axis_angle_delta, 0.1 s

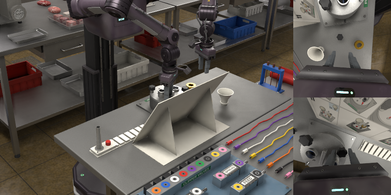R 437 -7 109, 0 0 -100, 44 -90 0, 39. L 412 261 153, 1 -1 -100, -97 25 -1, 41. Base. Camera 1596 -1192 1013, -65 59 -49, 67 75 1

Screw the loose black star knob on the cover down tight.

right position: 0.0 0.0 -0.1; rotation: 0.00 0.00 1.00 28.5
left position: 0.0 0.0 0.0; rotation: 0.94 0.34 -0.05 0.1
base: 0.0 0.0 0.0
